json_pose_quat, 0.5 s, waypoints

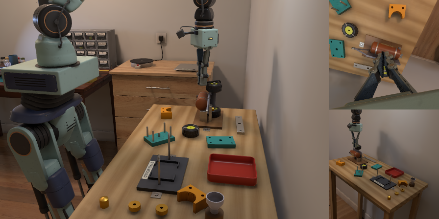R 516 149 152, 0 -1 -100, -58 82 0, 4. Base. Camera 664 -919 430, -25 91 -34, 97 26 -1
{"arm": {"position": [0.516, 0.149, 0.152], "rotation": [0.002, 0.302, -0.953, 0.002], "gripper": 0.004}, "base": [0.000, 0.000, 0.000]}

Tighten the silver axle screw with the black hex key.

{"arm": {"position": [0.516, 0.149, 0.170], "gripper": 0.000}}
